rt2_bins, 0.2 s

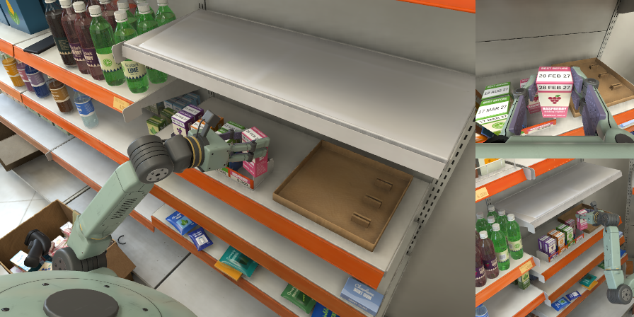R 673 -50 922, 71 -64 -29, -67 -74 0, 51. Base. Camera 70 -172 1417, 72 19 -67, 22 -97 -4

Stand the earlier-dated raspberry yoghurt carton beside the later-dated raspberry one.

0 136 140 125 128 128 155 151 128 128 128
